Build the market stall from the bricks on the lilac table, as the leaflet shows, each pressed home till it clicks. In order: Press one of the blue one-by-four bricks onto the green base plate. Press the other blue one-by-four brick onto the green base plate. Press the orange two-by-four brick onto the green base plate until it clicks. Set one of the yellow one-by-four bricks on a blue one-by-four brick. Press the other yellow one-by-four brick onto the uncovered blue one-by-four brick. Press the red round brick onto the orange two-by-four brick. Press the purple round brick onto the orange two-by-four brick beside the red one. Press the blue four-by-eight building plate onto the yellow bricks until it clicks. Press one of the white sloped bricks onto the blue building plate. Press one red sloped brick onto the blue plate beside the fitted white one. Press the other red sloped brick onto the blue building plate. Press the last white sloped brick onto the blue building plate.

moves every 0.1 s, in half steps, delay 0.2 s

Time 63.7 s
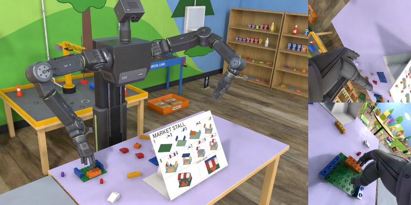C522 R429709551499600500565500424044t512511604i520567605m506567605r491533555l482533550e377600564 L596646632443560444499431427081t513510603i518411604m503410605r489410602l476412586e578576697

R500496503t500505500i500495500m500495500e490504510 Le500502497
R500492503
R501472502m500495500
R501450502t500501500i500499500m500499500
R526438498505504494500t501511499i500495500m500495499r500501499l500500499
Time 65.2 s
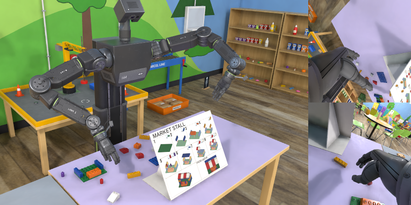C522 R464699547530594516548500412030t513518604i520560606m506561605r491534556l482533550e374623574 L595646632443560444499431427081t513510603i518411604m503410605r489410602l476412586e578576697

R557556503
R525546504
hold
hold
R500504503499500498500
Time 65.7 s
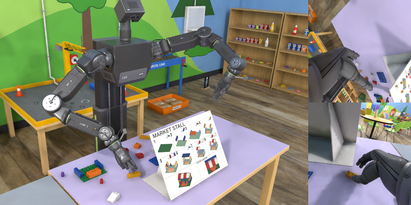C522 R482708546545587521541501409030t512518604i520560606m506561605r491534556l482533550e384645579 L596646632443560444499431427081t513510603i518411604m503410605r489410602l476412586e579576697

hold
hold
hold
R498516501
R497532500500502500500
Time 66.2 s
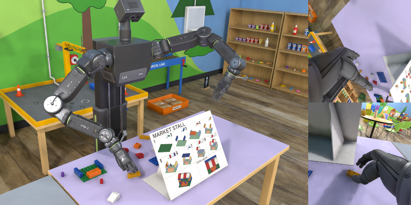C522 R483709547545587520541500409030t512518604i520560606m506561605r491534556l482533550e385647580 L596646632443560444499431427081t513510603i518411604m503410605r489410602l476412586e579576697

R497542500
R497540500
R498528501
hold
hold
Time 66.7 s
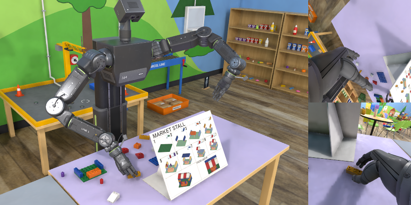C522 R482716547546587520540500408030t512518604i520560606m506561605r491534556l482533550e387650582 L596646632443560444499431427081t513510603i518411604m503410605r489410602l476412586e579576697

hold
hold
Rt500503500i500495500m500497500
Rt500509500i500493500m500491500
Rt500511500i500493500m500489500
Rt500505500i500493499m500494499
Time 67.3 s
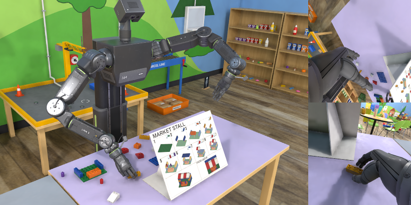C522 R482717547545587520540500408027t513519604i520558606m506559606r491534556l482533550e387651583 L596646632443560444499431427081t513510603i518411604m503410605r489410602l476412586e579576697

Rt500504500m500496499
Rt501508498i500495499m499495498
Rt503525489i498489495m499488494r500500498l500500498
Rt506538477i497481491m499481489
Rt506538477i497480491m499481489r500500497
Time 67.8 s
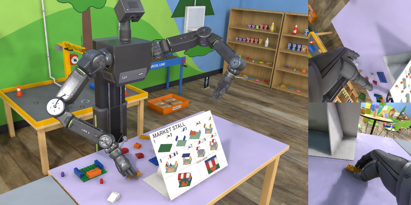C522 R482717547545587520540500408012t513526605i520551605m505551605r491534556l482533550e387651583 L596646632443560444499431427081t513510603i518411604m503410605r489410602l476412586e579576697

Rt505537477i496480491m499480489l501500498
Rt505536478r500500498
Rt504533480m500481490r500500498l501500498
Rt503530484i497481492m499483491r500500498l500500498
Rt502526487i496485493m499485492r500500498
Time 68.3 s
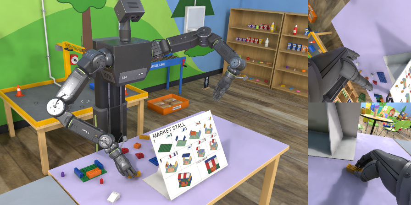C522 R482717547545587520540500408009t514529604i521551605m506551605r492534552l483533547e387651583 L596646632443560444499431427081t513510603i518411604m503410605r489410602l476412586e579576697

Rt502523490i495488495m501487494r500500498l500500498
Rm502487493l502498504
Rt504523490l502498504
Ri497489496m499486492l502498504
Rl502498503
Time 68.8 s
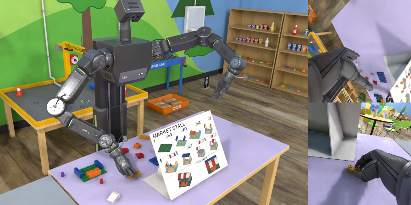C522 R483717547546587520540500408009t511529603i521550605m505551606r492534550l483532546e387651583 L596646633443560444499431427081t513510603i518411604m503410605r489410602l476412586e579576697

Rt505523490
hold
hold
hold
hold
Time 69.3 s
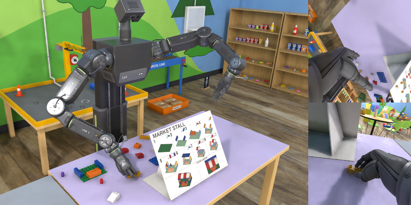C522 R483716547546587520540500408009t511529603i521550605m503551606r492534550l484529550e387651583 L596646633443560444499431427081t513510603i518411604m503410605r489410602l476412586e579576697

hold
R496478501
R491452501501504502500
R474432502500512500500
R455428503497524500500
R437444506494534499500e447484543
R427462506493542497500
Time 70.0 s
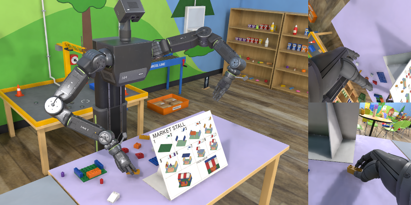C522 R481711546546587519538500407009t513529603i520551605m503550605r492534550l484529550e384648582 L596646632443560444499431427081t513510603i518411604m503410605r489410602l476412586e578576697

R419478504493546497500
R416486504492546499500
R415488502493548500500
R414490503491548501500
R414492503491548501500
